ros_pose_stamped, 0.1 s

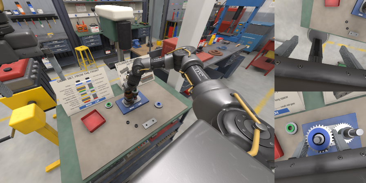R 653 -331 186, 49 -1 -87, -2 -100 0, 60. L 456 55 554, 0 0 -100, 0 -100 0, 110. Base. Head -35 43. Camera 120 -48 724, 60 -42 -68, -57 -82 0
right_pose: {position: {x: 0.6534, y: -0.3307, z: 0.1855}, orientation: {x: 0.967, y: -0.010, z: 0.255, w: 0.001}}
right_gripper: {position: 0.0596}
left_pose: {position: {x: 0.4559, y: 0.0553, z: 0.5541}, orientation: {x: -1.000, y: 0.000, z: 0.001, w: 0.000}}
left_gripper: {position: 0.1100}
base: {forward: 0.0000, left: 0.0000, turn_left: 0.000}
head: {pan: -0.610, tilt: 0.749}

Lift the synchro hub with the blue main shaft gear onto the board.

right_pose: {position: {x: 0.6535, y: -0.3308, z: 0.2248}, orientation: {x: 0.966, y: -0.011, z: 0.259, w: 0.002}}
right_gripper: {position: 0.0497}
left_pose: {position: {x: 0.4540, y: 0.0559, z: 0.5547}, orientation: {x: -1.000, y: 0.000, z: 0.000, w: 0.000}}
